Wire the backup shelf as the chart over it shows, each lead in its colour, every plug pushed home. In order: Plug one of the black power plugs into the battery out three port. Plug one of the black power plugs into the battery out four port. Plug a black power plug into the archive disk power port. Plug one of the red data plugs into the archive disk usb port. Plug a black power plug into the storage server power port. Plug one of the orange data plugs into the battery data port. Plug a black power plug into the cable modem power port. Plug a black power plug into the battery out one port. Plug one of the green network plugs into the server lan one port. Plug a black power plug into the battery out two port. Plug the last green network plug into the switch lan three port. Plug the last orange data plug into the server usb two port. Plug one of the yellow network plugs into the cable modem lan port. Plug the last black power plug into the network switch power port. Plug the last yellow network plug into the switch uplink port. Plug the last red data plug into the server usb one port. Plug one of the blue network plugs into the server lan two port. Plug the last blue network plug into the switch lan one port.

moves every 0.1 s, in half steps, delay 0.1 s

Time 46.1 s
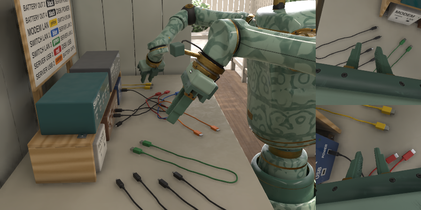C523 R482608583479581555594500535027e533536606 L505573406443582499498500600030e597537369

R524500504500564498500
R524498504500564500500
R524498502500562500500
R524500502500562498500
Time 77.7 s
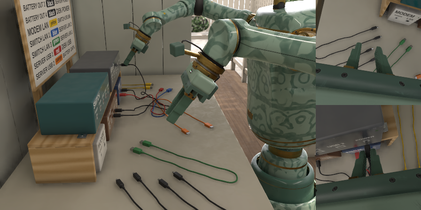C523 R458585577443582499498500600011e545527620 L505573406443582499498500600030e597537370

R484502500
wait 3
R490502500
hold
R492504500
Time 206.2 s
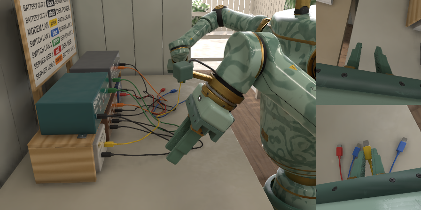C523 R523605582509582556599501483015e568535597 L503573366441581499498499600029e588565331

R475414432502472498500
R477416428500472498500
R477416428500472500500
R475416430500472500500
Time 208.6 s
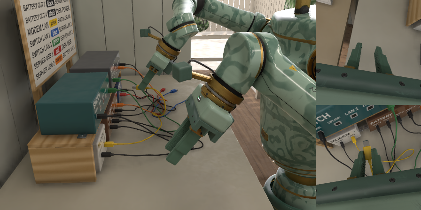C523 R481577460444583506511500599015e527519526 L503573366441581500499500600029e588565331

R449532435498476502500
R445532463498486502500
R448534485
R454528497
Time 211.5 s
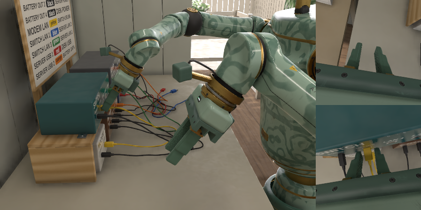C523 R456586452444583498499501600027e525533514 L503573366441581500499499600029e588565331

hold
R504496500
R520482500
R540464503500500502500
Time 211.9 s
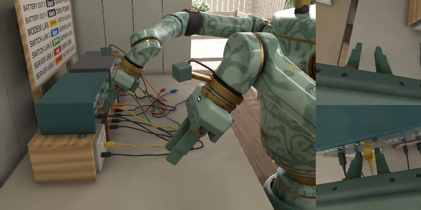C523 R458585451444583498499501600027e525532515 L503573366441581500499499600029e588565331

R568452505
R590452507502500504490e509452538
R594462529502510504500
R585478555500520502491
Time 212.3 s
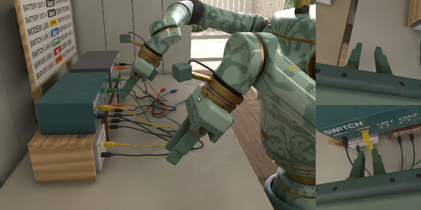C523 R477575455441581501503501600006e527522523 L503573366441581500499499600029e588565331

R567496585500530500500
R551510605502538498500
R540516611502542498500
R538518611500542498500
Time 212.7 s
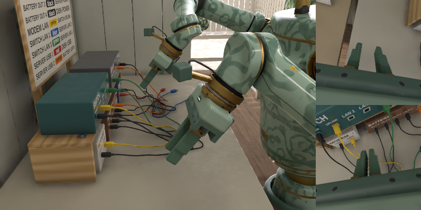C523 R486576473442581514525501597006e529516535 L503573366441581500499499600029e588565331

R540520613500544498500
R540518615502544498500e513500560
R540518613502542500500
R538520613502542498500
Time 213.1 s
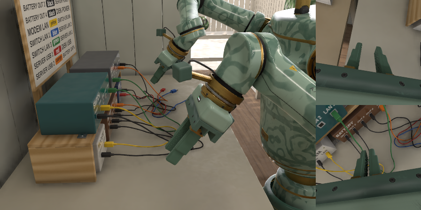C523 R494580497449581530552501585006e533515549 L503573366441581500499499600029e588565331

R534522613500544498500
R532522612500546498500
R528524614502544500500
R522524614502544500500
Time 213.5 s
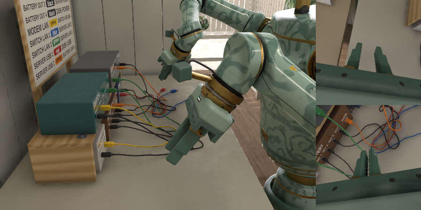C523 R502586523463581546578501562006e538517562 L503573366441581500499499600029e588565331

R516526614500544500500
R512528612500546498500
R508530612502544498500e531530556
R502532610502544500500
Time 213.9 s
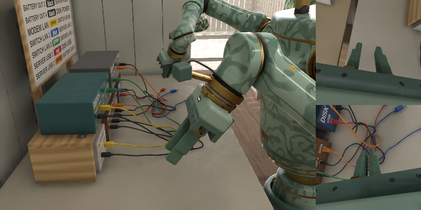C523 R503591543477581554592501538006e545521575 L503573366441581500499499600029e588565331

R498534610500544500500
R494534610500544500500
R492534608500544500500
R490534608502542500500
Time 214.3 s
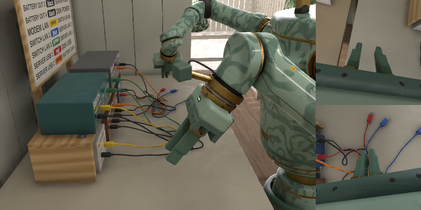C523 R503598566495581558600501508006e551528584 L503573366441581500499499600029e588565331

R490534608502542500500
R492534606500542500500
R493536604500542500500
R493538598500538500500
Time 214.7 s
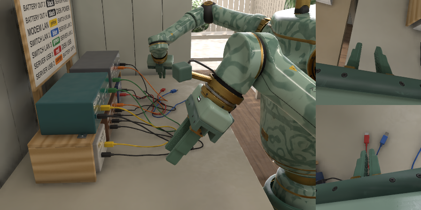C523 R501605588513581557597500477006e553534588 L503573366441581500499499600029e588565331

R495544566500526500500
R500544532502512500527
R500528508502504500500
R500510502
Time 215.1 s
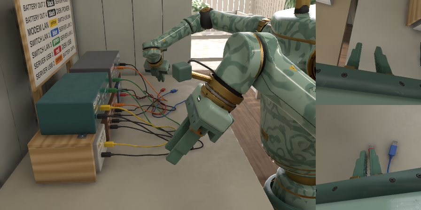C523 R500613597521581555594500465033e552539587 L503573366441581500499499600029e588565331

hold
hold
hold
R504520500498502502500
R508540502496506502500
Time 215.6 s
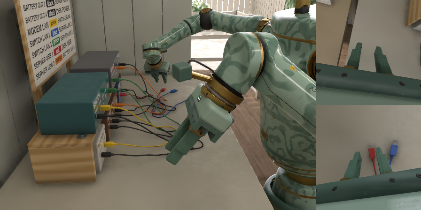C523 R500615597520581555594501465033e552540588 L503573366441581500499499600029e588565331

R508546504496506500500
R504540500
R502528498
R502516500
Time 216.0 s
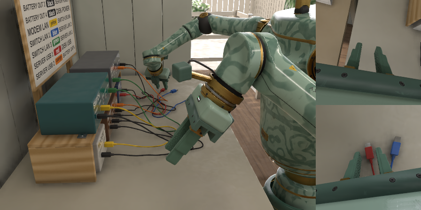C523 R501624597522582553593500462033e551544587 L503573366441581500499499600029e588565331

R500510500
R500508500
R502504500
hold
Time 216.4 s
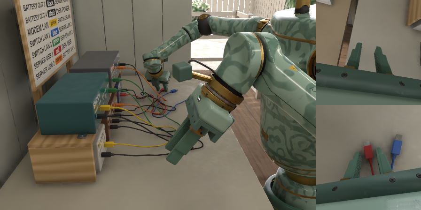C523 R501625597522582553593500462032e550545587 L503573366441581500499499600029e588565331

R502504500500502500468
hold
hold
hold
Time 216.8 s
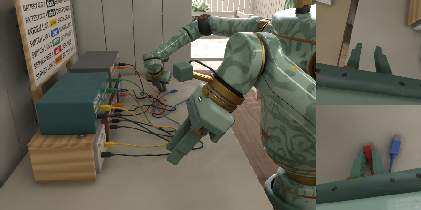C523 R502625597522582553592500461016e550545587 L504573366441581500499499600029e588565331

hold
hold
R500476502
R502446498500496502500
R508418488500482502500
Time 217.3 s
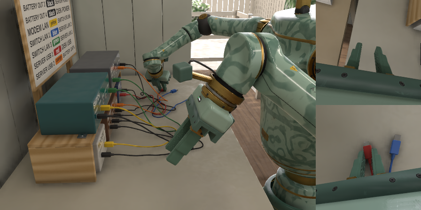C523 R502620597521582553593500463016e552542588 L503573366441581500499499600029e588565331

R514406474500466500500
R519410462502452500500
R521420456502442498500
R523428452502438498500
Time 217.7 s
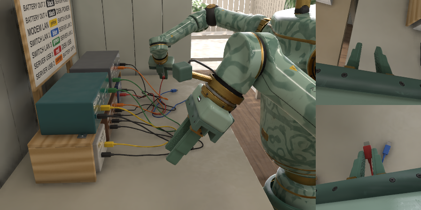C523 R504604591505582557599501489016e562533594 L503573366441581500499499600029e588565331

R523428450500436498500
R521430448500436500500
R513434446502436500500e550506523
R503442446502436498500e538516519
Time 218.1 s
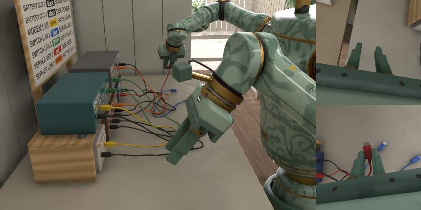C523 R508589580479582553594501535016e574530599 L503573366441581500499499600029e588565331

R493448444502436498500e530510514
R479456442500436500500e518500506
R467464440500436500500
R449476437500436500500
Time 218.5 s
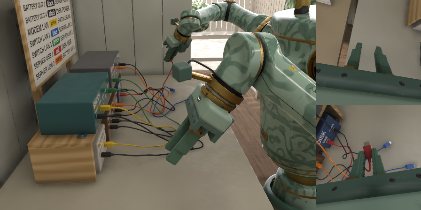C523 R505579568458582539568500574016e578531600 L503573366441581500499499600029e588565331

R433488435500434500500
R417500435498436500500
R409508437498440500500
R409512443498446500500
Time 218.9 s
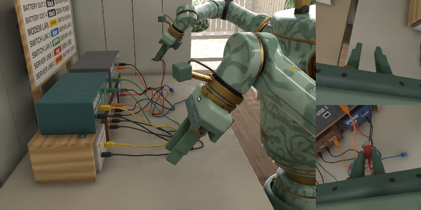C523 R488578553445582513523500597016e570529597 L503573366441581500499500600029e588565331

R415516453498454500500
R422524467498470502500
R432528481498484502500
R444528491
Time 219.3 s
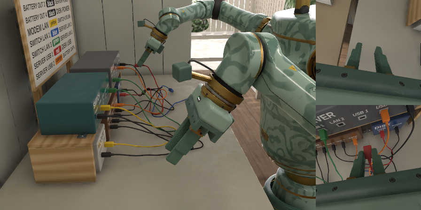C523 R471582546443582499499500600016e559529591 L503573366441581500499500600029e588565331

R456524497500498500500
R474516500
hold
hold
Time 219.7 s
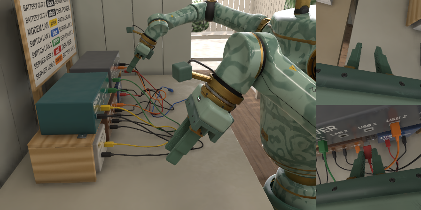C523 R465586546444583499498500600016e555530588 L503573366441581500499500600029e588565331

hold
R490500512
R478500520
R474500514
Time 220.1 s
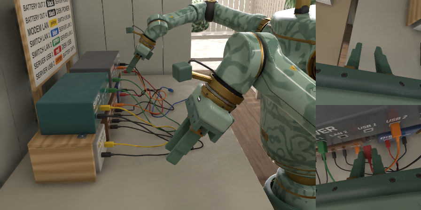C523 R464586547444583499498500600016e554530588 L503573366441581500499499600029e588565331

R478500506
R480498500
R482498500e488492490
R488498500
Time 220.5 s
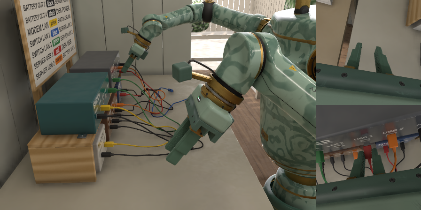C523 R459586548444583499498500600016e551530585 L503573366441581500499499600029e588565331

R494498502500500502500
hold
R496498502
hold
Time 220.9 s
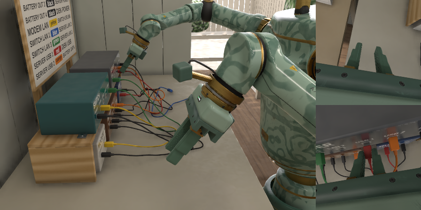C523 R458586548444583498498501600016e551530585 L504573366441581500499499600029e588565331

R488498502
R482498502
R480500502
R482500502
hold
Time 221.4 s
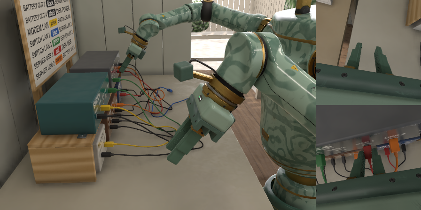C523 R457586548444583498498501600016e550530584 L504573366441581500499499600029e588565331

hold
R496498502
R502498502500500502512
hold
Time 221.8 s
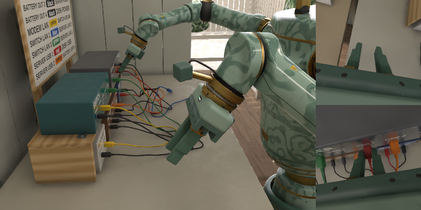C523 R456586548444583498498501600028e550530584 L503573366441581500499499600029e588565331

R504500500
hold
R504496500
R518482502
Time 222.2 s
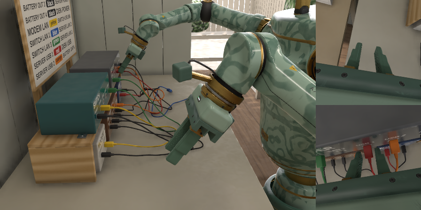C523 R457585548444582498498501600028e550530584 L503573366441581500499499600029e588565331

R538466503
R566452503500502502500
R584448503502506504489
R582456513502522502500
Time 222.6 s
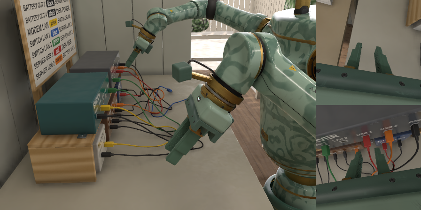C523 R469577549442581500500500600019e560527591 L503573366441581500499499600029e588565331

R570468523500540502489
R548482531500554500500
R529492536500562498500
R519498538500564498500
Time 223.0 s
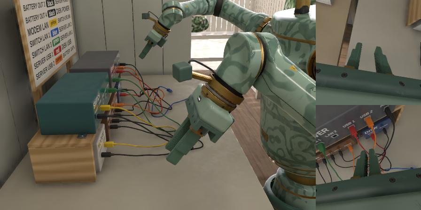C523 R480572554445581520534500594006e564524592 L503573366441581500499499600029e588565331

R519500538500564500500
R521498538500566500500
R521498536500566500500
R522498534500566500500
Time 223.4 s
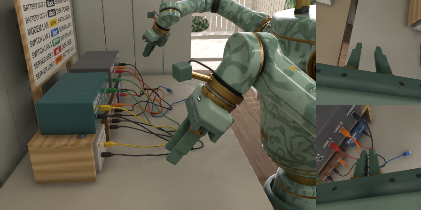C523 R484572562460581542573501569006e560520588 L503573366441581500499500600029e588565331

R524498534500566500500
R526498534500564498500
R526498532500564498500
R524498530502564498500
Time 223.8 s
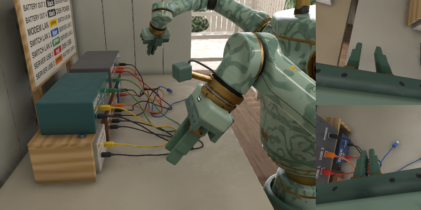C523 R489572569484582555596500528006e555517583 L503573366441581500499500600029e588565331

R524500530502564500500
R526500528500564500500
R526500528500564500500
R526502526500562500500
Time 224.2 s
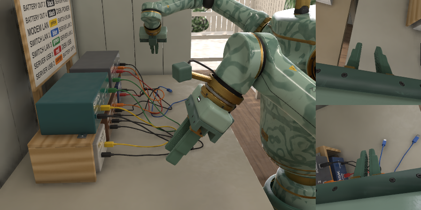C523 R495572576514581556597500476006e551515579 L503573366441581500499500600029e588565331

R526508526500562500500
R524516524500564498500
R524522524500564498500
R524530522500562500500
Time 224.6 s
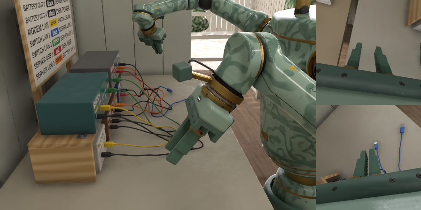C523 R499575581536581546579500439006e548518577 L503573366441581500499499600029e588565331

R522538522500562500500
R522552522500562500500
R520564520500562500500
R520580520500562500500
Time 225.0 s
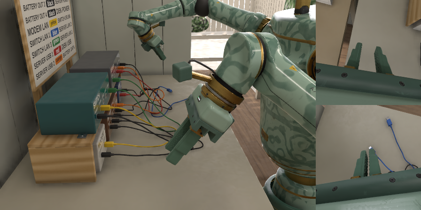C523 R504588586554581522538500408006e545527579 L503573366441581500499499600029e588565331

R520590518500562500500
R518596518500560500500
R514594518500554502500
R510580512500536502500
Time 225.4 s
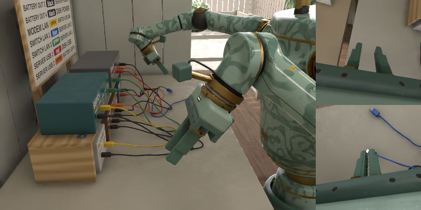C523 R507606589559581501501500400006e544542581 L503573366441581500499499600029e588565331

R504556504500516502534
R500528500
R500510500
hold
